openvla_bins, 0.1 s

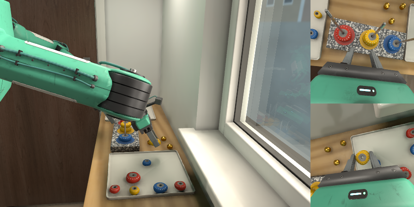R 0 145 993, 47 82 32, 11 31 -95, 43. L -201 71 1206, 48 82 31, 10 30 -95, 50. Base. Camera 516, 2 -95 -30

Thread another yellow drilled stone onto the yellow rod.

117 116 137 128 128 128 78 125 123 146 128 125 127 117 128 128 128
